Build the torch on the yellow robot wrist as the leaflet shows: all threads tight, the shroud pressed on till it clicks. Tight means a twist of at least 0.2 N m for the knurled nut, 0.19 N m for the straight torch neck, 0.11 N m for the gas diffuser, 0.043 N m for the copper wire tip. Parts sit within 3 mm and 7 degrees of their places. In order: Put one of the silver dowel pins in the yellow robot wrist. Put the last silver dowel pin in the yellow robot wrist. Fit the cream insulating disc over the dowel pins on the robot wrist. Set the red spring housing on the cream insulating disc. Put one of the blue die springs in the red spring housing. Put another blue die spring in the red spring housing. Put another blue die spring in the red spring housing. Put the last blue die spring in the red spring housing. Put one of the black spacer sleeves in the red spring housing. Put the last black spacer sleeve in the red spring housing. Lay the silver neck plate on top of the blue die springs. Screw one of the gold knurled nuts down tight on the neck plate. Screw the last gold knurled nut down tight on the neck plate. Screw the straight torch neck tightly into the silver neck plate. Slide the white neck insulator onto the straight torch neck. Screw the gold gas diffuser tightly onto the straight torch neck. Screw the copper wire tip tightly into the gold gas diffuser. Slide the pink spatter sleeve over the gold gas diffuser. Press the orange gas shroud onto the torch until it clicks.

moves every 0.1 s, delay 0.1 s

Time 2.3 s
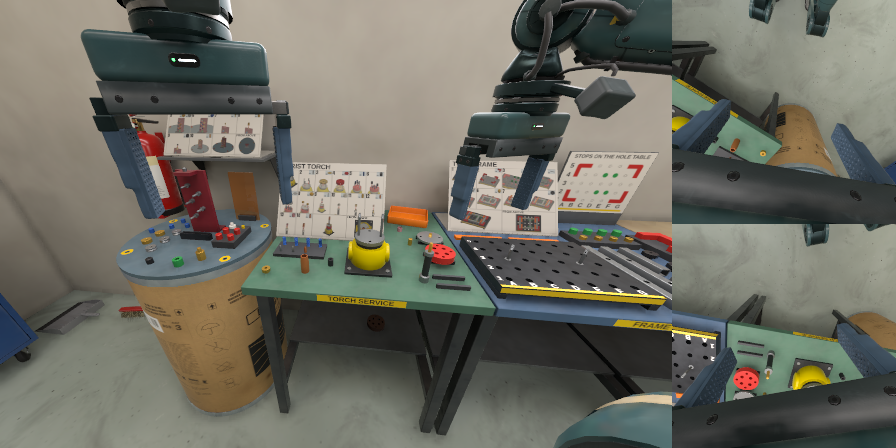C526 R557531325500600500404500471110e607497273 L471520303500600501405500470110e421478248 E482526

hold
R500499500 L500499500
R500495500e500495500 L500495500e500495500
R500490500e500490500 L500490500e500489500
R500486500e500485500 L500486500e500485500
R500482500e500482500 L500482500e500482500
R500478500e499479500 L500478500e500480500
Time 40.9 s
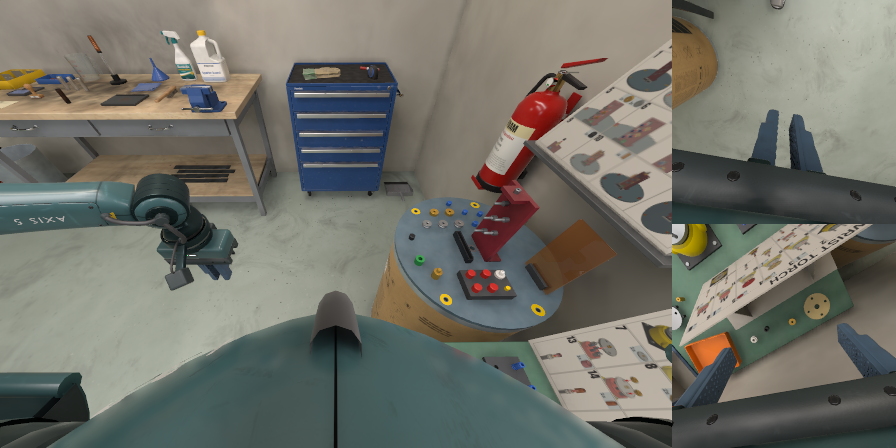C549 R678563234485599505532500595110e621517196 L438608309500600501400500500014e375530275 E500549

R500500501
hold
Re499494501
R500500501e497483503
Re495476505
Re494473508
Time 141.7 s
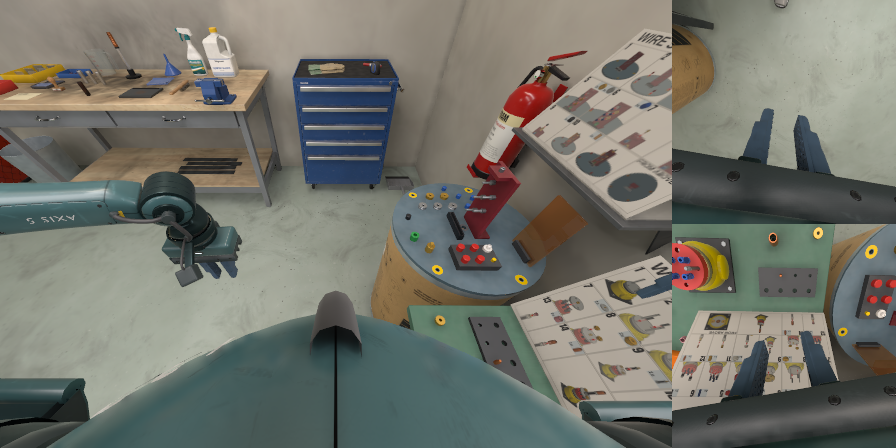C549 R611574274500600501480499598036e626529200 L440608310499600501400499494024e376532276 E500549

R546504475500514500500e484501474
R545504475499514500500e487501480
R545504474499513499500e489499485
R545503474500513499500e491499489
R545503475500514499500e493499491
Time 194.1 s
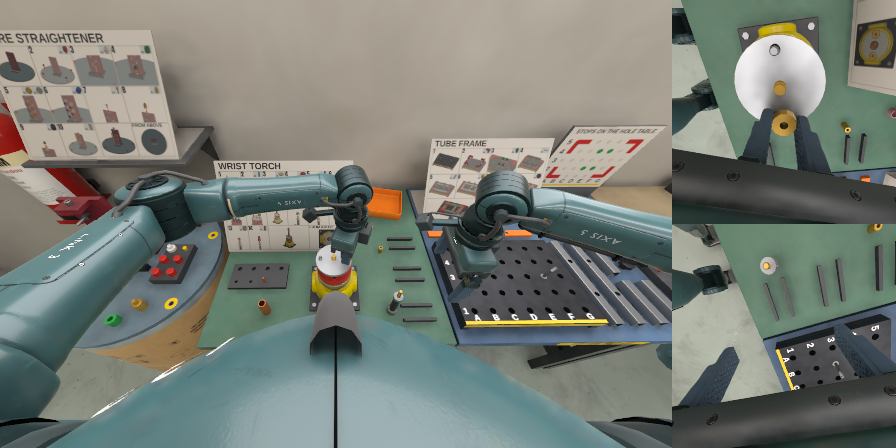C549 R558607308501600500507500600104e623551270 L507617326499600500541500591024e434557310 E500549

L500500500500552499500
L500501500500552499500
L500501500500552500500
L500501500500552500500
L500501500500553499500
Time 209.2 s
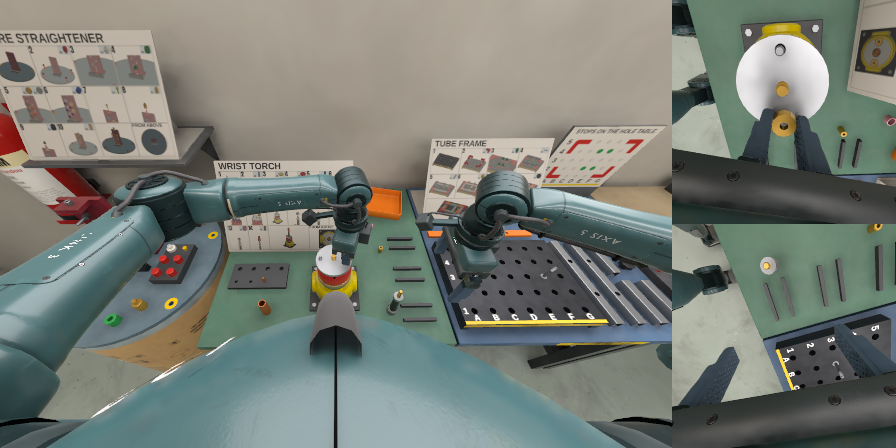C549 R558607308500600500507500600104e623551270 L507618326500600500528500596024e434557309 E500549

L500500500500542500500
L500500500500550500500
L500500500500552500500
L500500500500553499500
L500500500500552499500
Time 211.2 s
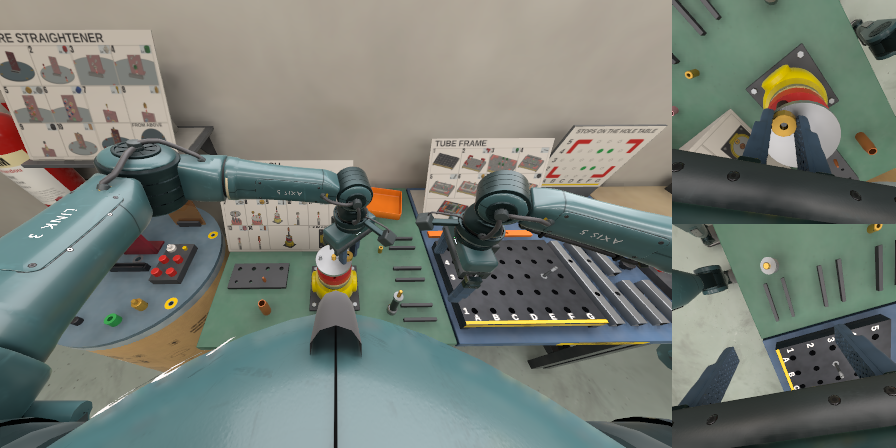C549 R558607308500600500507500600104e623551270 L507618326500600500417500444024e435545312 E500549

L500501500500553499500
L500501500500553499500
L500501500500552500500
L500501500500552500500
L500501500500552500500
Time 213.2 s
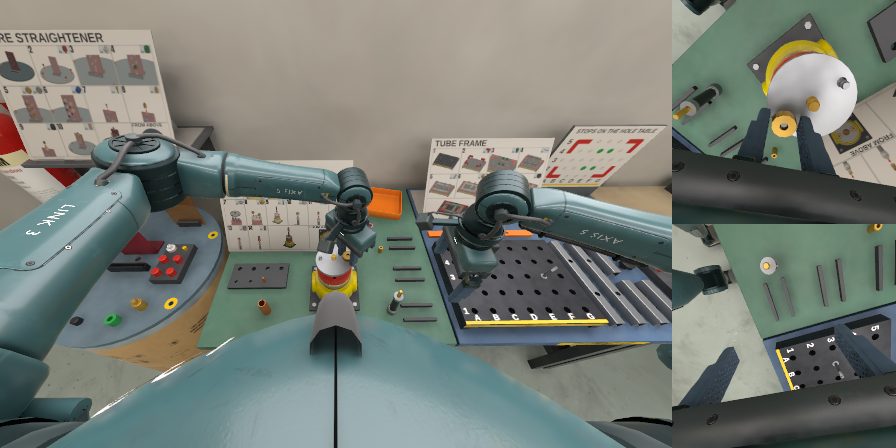C549 R558607308500600500507500600104e623551270 L507618326499600500427499569030e435543312 E500549

L500500500500447500500
L501500500500448500500
L500500500500448500500
L500500500500447500500
L500500500500447500500
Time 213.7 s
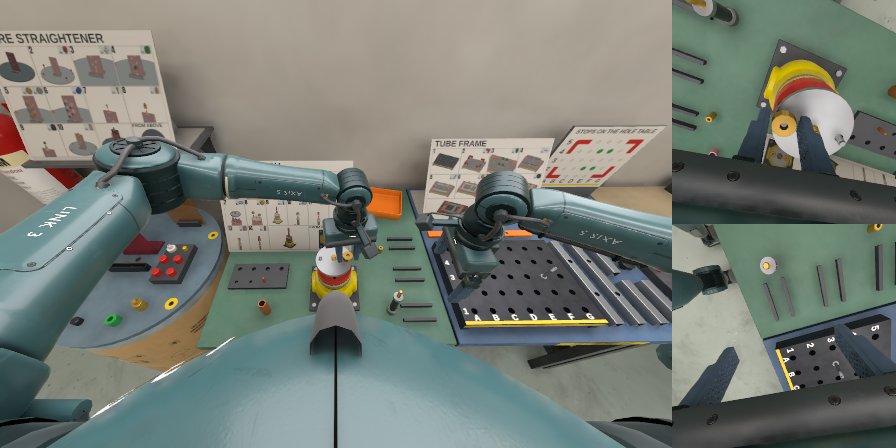C549 R558607308500600500507500600104e623551270 L507618326500600500403500475030e435545312 E500549

L500500500500448501500
L500500500500448501500
L500500500500448500500
L500500500500448500500
L500499500500448500500
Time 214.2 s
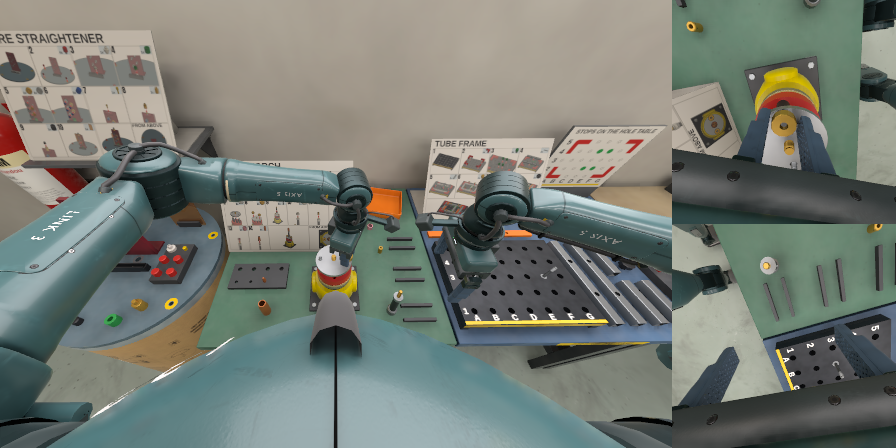C549 R558607308500600500507500600104e623551270 L507618326500600500469500405030e435547312 E500549

L500499500500448500500
L500500500500448500500
L500501500500448501500
L500500500500448501500
L500499500500447500500
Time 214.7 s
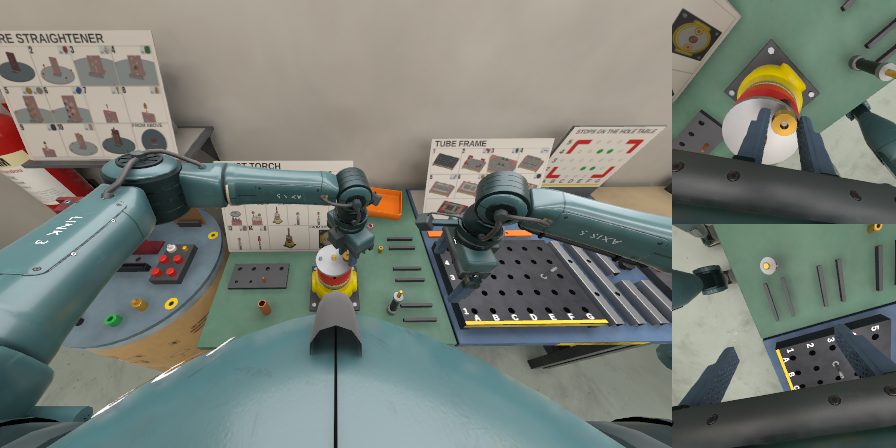C549 R558607308500600500507500600104e623551270 L507618326499600500563500422030e434549311 E500549

L500500500500448500500
L500501500500448501500
L500500500500448501500
L500500500500448500500
L500500500500448500500
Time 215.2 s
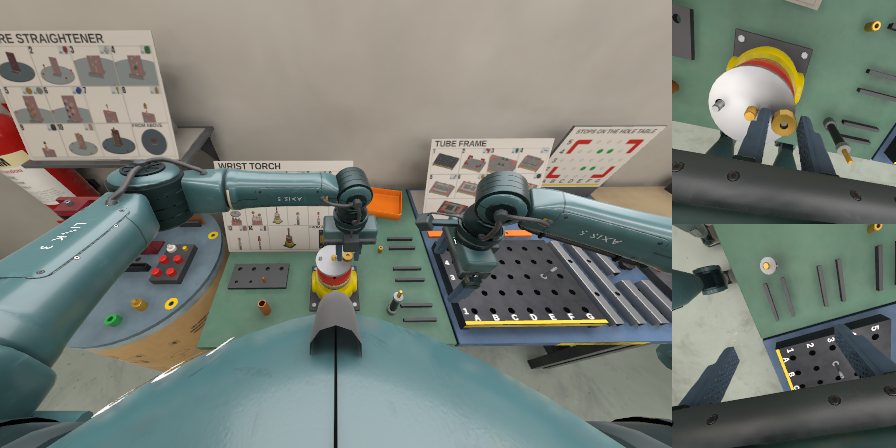C549 R558607308500600500507500600104e623551270 L507618326499600500599501511030e434552311 E500549

L500500500500447500500
L500500501500447501500
L500500500500448501500
L500500500500452500500
L500500500500470500500
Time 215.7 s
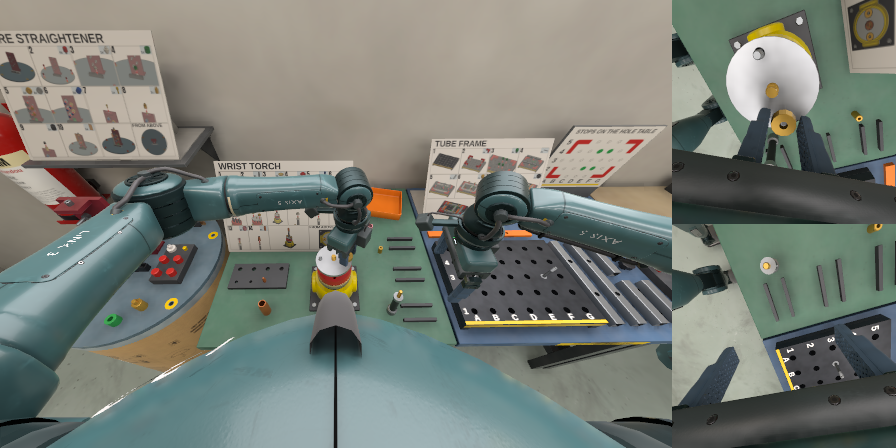C549 R558607308500600500507500600104e623551270 L507618326500600500544500590030e434556310 E500549

L500500500500490500500
hold
L500500500500500500470
hold
hold
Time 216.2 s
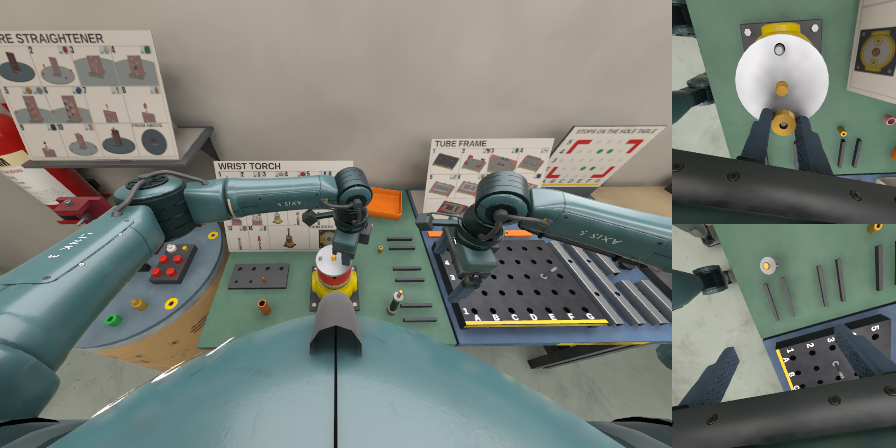C549 R558607308500600500507500600104e623551270 L507618326500600500528500596025e434557309 E500549

hold
L500500500500504500500
L500500500500522500500
L500500500500542500500
L500500500500551500500
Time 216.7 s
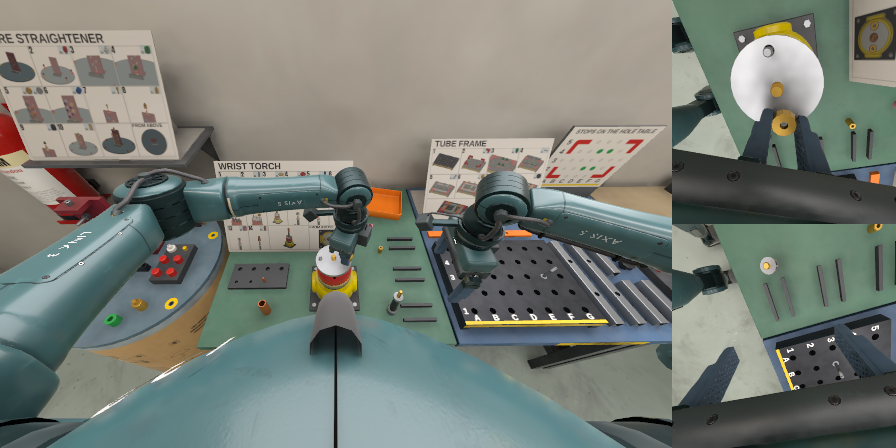C549 R558607308500600500507500600104e623551270 L507618326500600500550500587024e434557310 E500549

L500500500500552500500
L500500500500552500500
L500500500500552499500
L500500500500553499500
L500500500500552500500
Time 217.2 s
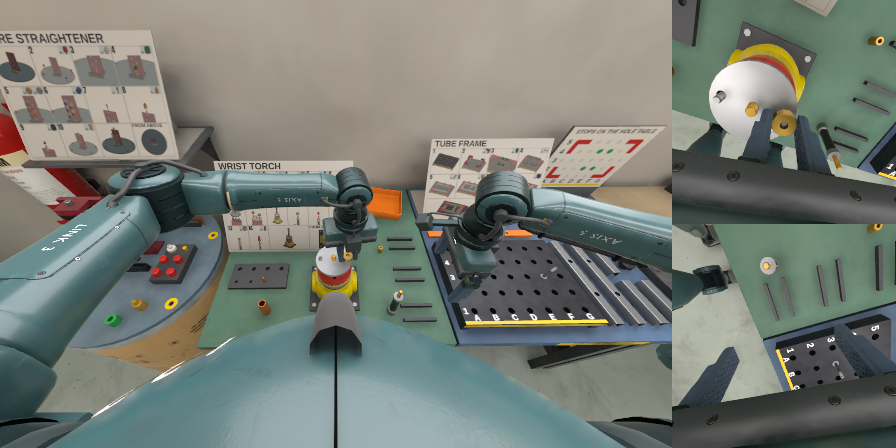C549 R558607308500600500507500600104e623551270 L507618326500600500600500505024e434553311 E500549

L500500500500552500500
L500500500500552499500
L500500500500552499500
L500499500500553500500e501491502
L500499500500553500500
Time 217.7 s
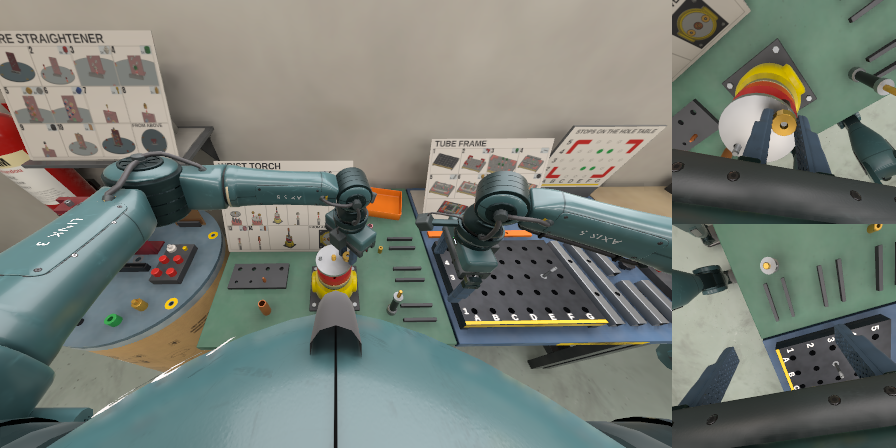C549 R558607308500600500507500600104e623551270 L507618326500600500558500419024e434550311 E500549

L500499500500552500500
L500499500500552499500
L500499500500552499500
L500499500500552500500
L500499500500553500500
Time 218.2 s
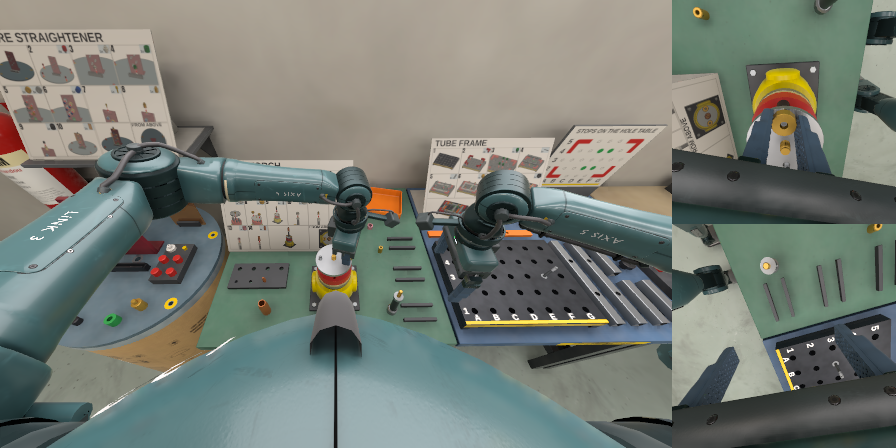C549 R558607308500600500507500600104e623551270 L507618326500600500463500407024e434547312 E500549

L500499500500553500500
L500499500500553500500
L500500500500553500500
L500500500500553500500
L500500500500553500500
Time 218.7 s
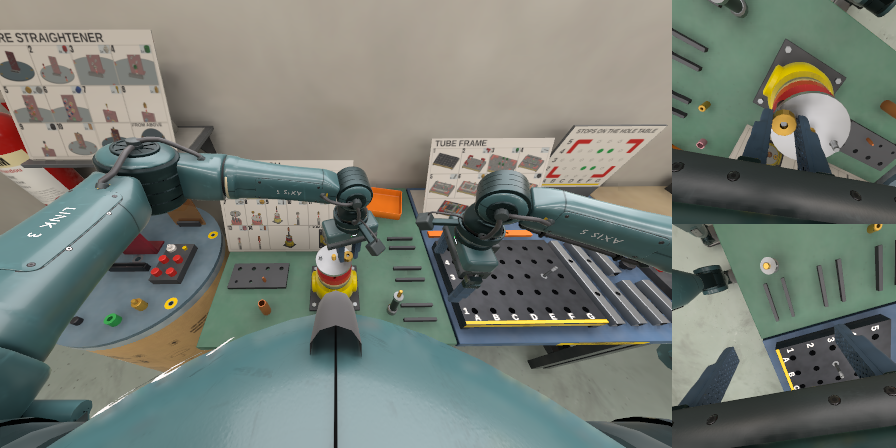C549 R558607308501600500507500600104e623551270 L507618327500600501402500481025e435545312 E500549

L500500499499553500500
L500500500499553500500
L500500500500553499500e502493501
L500500500500553499500
L500500500500550500500
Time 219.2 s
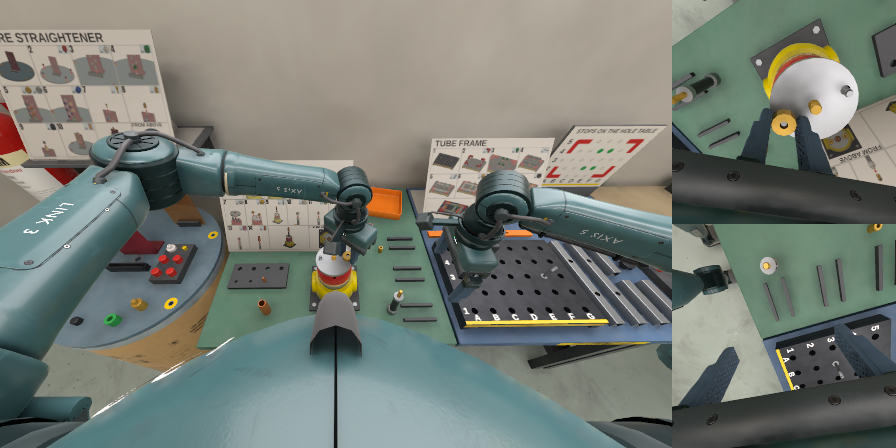C549 R558607308500600500507500600104e623551270 L507618326500600500431500572026e436543312 E500549

L500500500500531500500
hold
hold
L500500500500501500500
hold
L500500500500501500510
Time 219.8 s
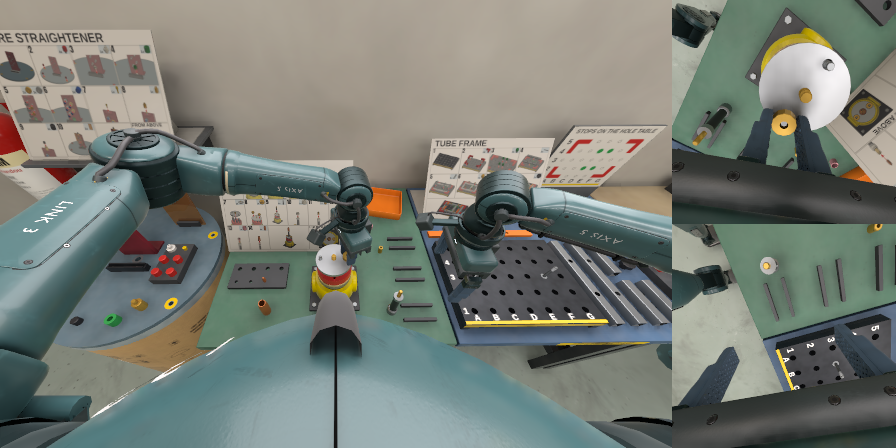C549 R558607308500600500507500600104e623551270 L507618326499600500462500592025e436542312 E500549

L500500500500501500505
hold
hold
hold
hold
R502488498500493500460 L500494500
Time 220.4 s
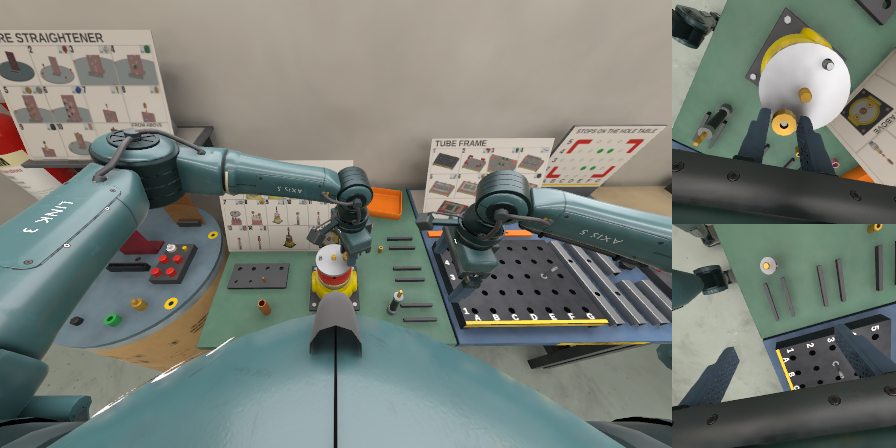C549 R558607308500600500507500600104e623551270 L507618326499600500463500593030e436542312 E500549

R505476495500486500460 L499487499500499500500
R506471494500484500460 L492485497500493500500
R506471494500483500460 L483487495500488500500
R505472494500483500463 L474491494500485500500
R506472494499484500500 L467495492500483500500
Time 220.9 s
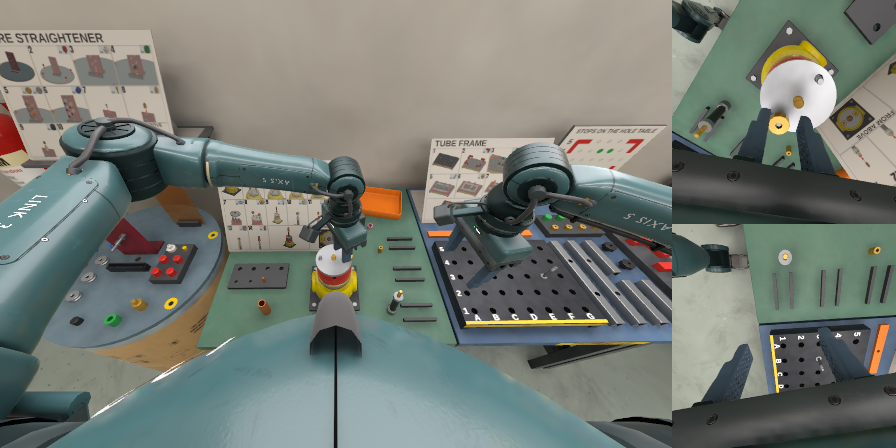C549 R561594305500600500480500598068e625546268 L502611325500600500451500587030e431539312 E500549

R506472494499484500500 L464497490500482500500
R506472495500484500500 L464498490500482500500
R505472495500484499500 L464499490499482500500
R505473494500484499500 L463499491499483501500
R506473494500485500500 L463498491500483501500
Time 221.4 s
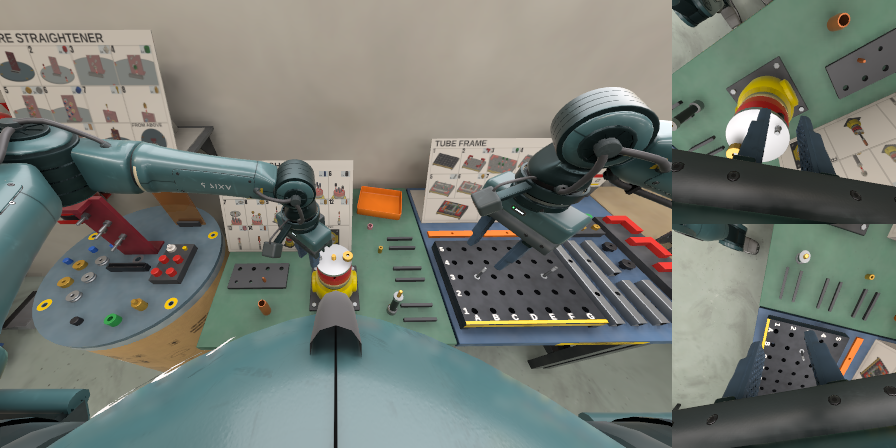C549 R564578302501600500451500587044e627541266 L482610320500600500424500566030e412536307 E500549

R506475495499486500500 L464498490500482500500
R503485497499492500500 L464498489500482500500
L463499490500483501500
R500500500500500500500 L463499491499483501500
L464498491499482500500
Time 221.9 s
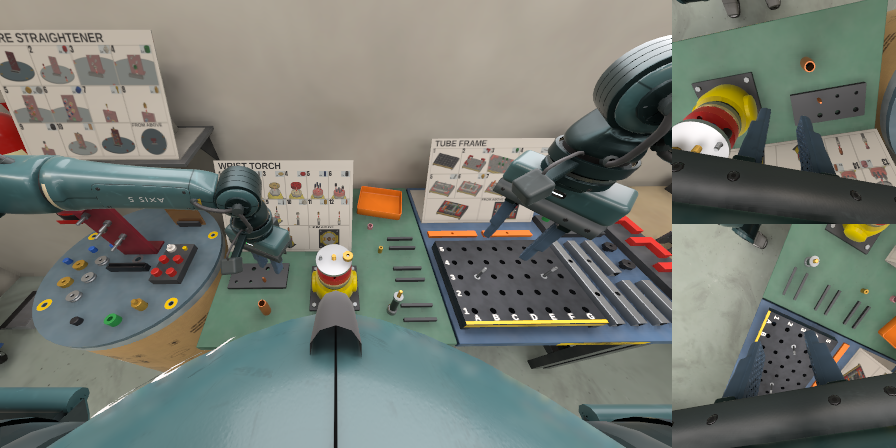C549 R566569301500600500438501578044e628538265 L461609315500600500407499537030e393536296 E500549

L464498490500482500500e473496470
L464498490500483500500
L466498491500484500500
L470499492500486501500
L482499496500491501500
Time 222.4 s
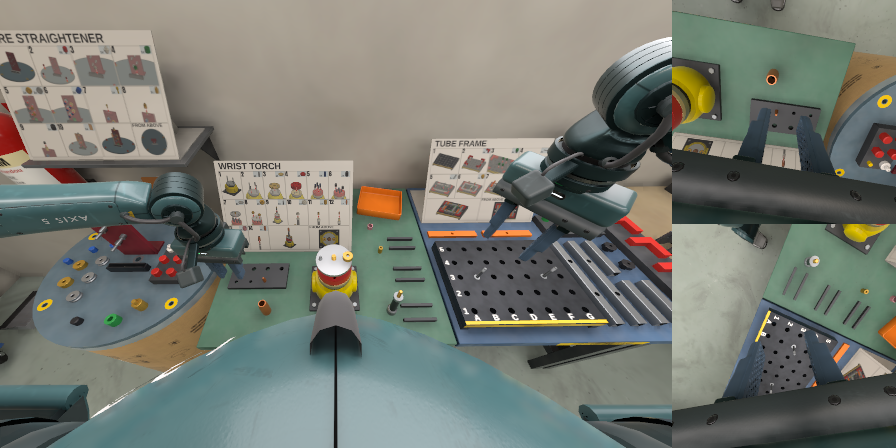C549 R566570300500600500438501578044e628538265 L441608310500600500400500505030e377535278 E500549

hold
L500500500
hold
hold
B500500508
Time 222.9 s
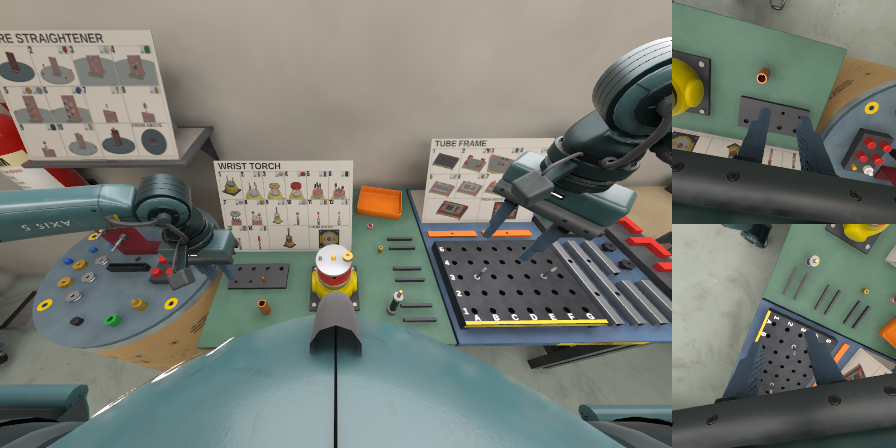C549 R566570300500600500438501578044e628538265 L438608309499600500400499499030e374535274 E500549

B501501523
B501501540
B501502553
B501502561
B502502566
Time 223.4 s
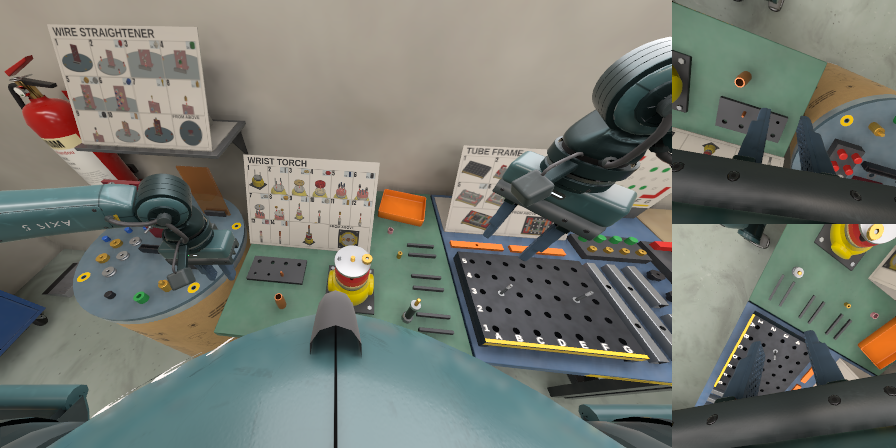C549 R566570300500600500438501578044e629538261 L438608309499600500400499499030e376535277 E500549

B502502567
B502502564
B501501556
B501501544
B501501530
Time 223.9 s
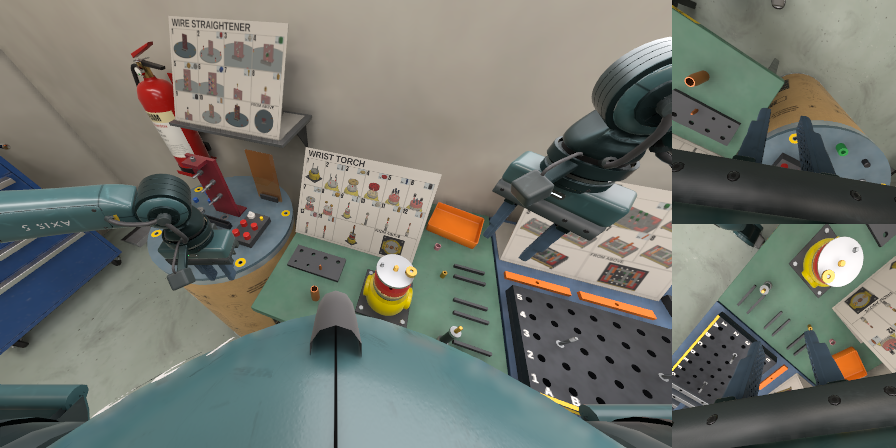C549 R566570300501600499438501578044e628538262 L438608309499600500400499500030e375535276 E500549

B501501514
hold
B500500500
B500500503
B500500505
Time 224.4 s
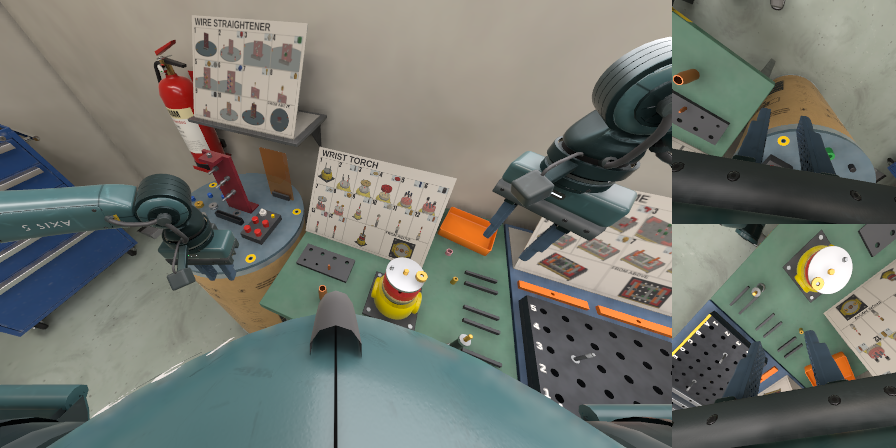C549 R566570300500600500438501578044e627538265 L438608309499600500400499500030e374535274 E500549

B500500506
B500500508
B500500510
B500500510
B500500511
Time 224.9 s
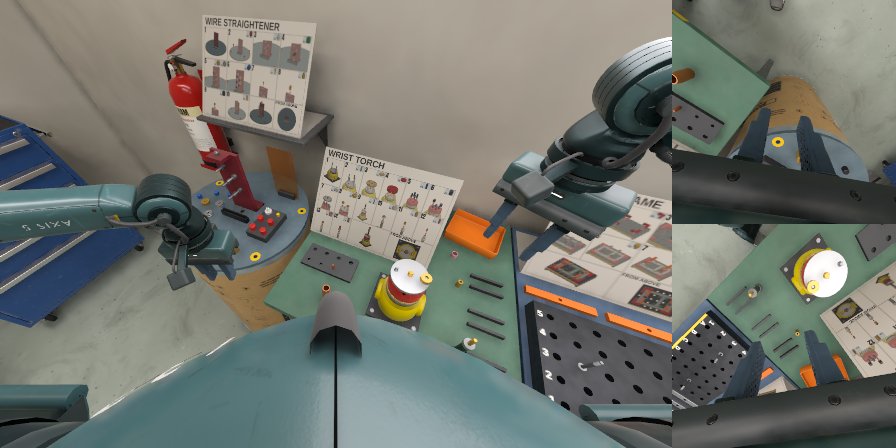C549 R566570300500600500438501578044e628538264 L438608309499600500400499500030e374535275 E500549

B500501513
B501501514
B501500514
B500500515
B500501516
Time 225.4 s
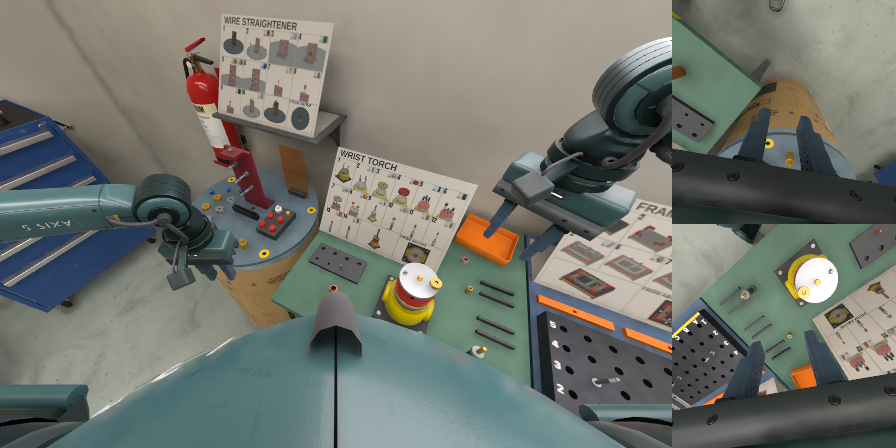C549 R566570300500600500438501578044e628538264 L438608309499600500400499500030e375535275 E500549

B501501517
B501500517
B500500517
B500501517
B500501517
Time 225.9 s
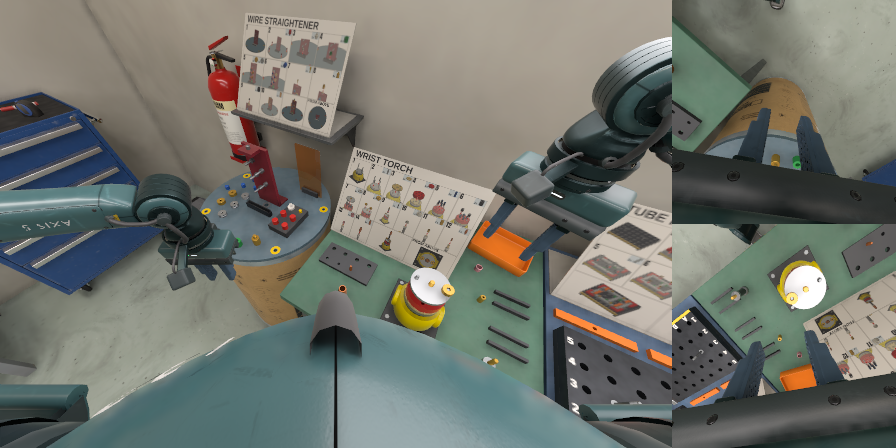C549 R566570300500600500438501578044e628538264 L438608309499600500400499500030e374535275 E500549

B501500517
B501500517
B500500517
B500501516
B501501515
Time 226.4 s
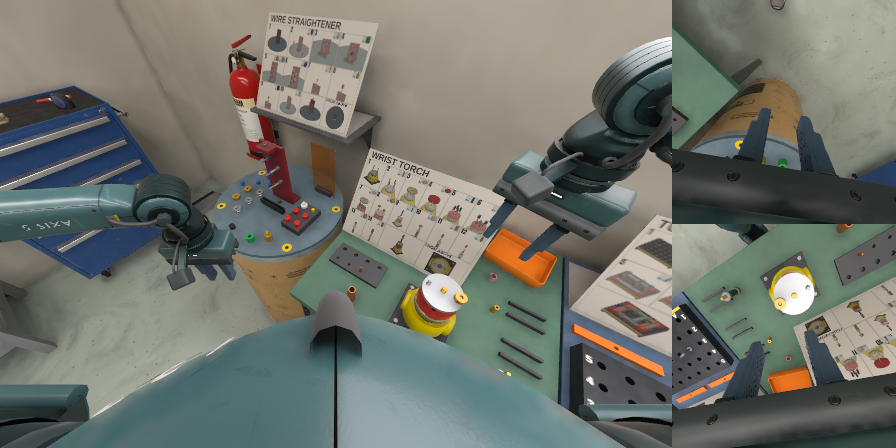C549 R566570300500600500438501578044e628538264 L438608309499600500400499500030e374535275 E500549

B501501514
B500500514
B500500513
B500500512
B500500510
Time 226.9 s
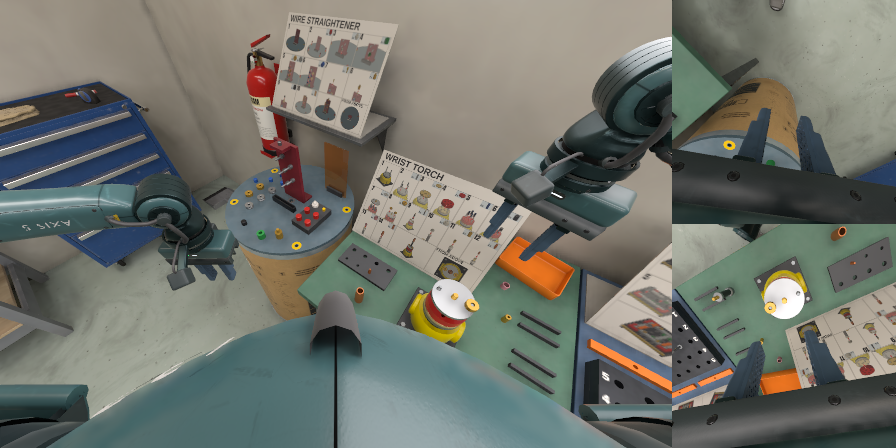C549 R566570301500600500438501578044e628538264 L438608309499600500400499500030e374535275 E500549

B500500509
B501501508
B501501507
B500500505
B500500503
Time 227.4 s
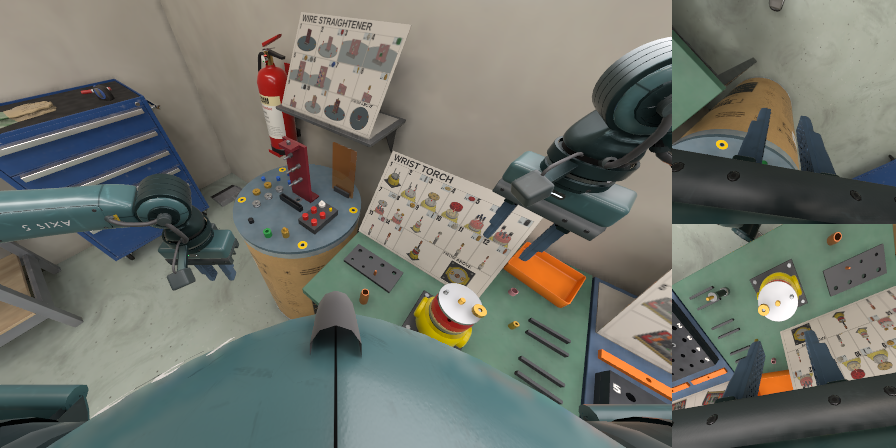C549 R566570300500600500438501578044e628538264 L438608309499600500400499500030e374535274 E500549

B500500502
hold
hold
hold
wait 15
R509502521
